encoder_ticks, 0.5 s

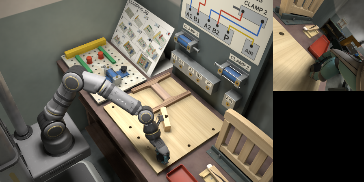R joints 6 27 -42 99 -16 36 60, 385 -372 50, -1 0 -100, 0 -100 0, 30, tips 13 17 105, 17 58 106, 3 60 105. Torso joints 394. Base. Camera -52 -812 1078, 40 58 -71, 82 -57 0
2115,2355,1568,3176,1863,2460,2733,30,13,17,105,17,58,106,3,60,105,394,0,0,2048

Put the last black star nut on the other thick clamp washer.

2030,2265,1537,3218,1802,2505,2759,15,14,33,101,17,48,103,4,54,103,394,0,0,2048
